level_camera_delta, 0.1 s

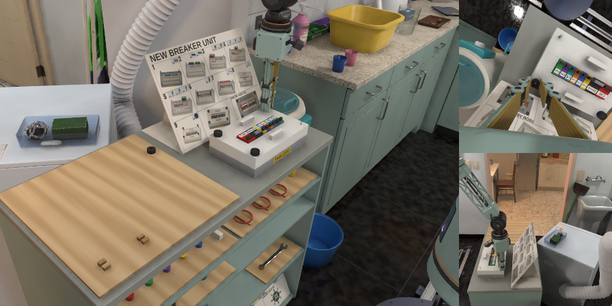R 155 584 1190, 0 100 0, -37 0 -93, 24. Base. Camera 1511, 3 55 83, 100 -6 0

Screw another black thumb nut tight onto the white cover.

R500499500500505500515 B500500500
